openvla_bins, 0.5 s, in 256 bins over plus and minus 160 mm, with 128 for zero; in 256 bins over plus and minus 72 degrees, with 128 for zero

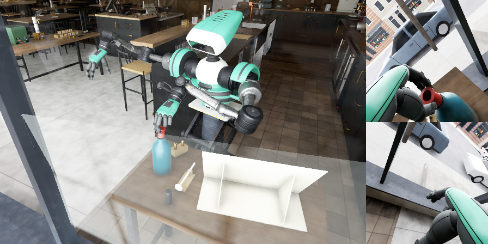R -458 -259 1315, -2 86 52, -65 38 -66, 96, tips 15 -12 123, 24 105 124, 6 106 125, -10 40 66, -21 39 60. L -95 33 1052, -12 93 35, 51 -25 83, 22, tips 16 -27 124, 24 -64 126, 6 -64 125, -10 -42 56, -22 -41 51. Base. Camera 802, 2 -86 -52

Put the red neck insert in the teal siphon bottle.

128 128 128 128 128 128 255 128 128 128 128 128 128 128 128 128 128 128 128 128 128 128 129 129 132 128 128 128 19 128 128 128 128 128 128 128 128 128 128 128 128 128 128 128 128 128 128
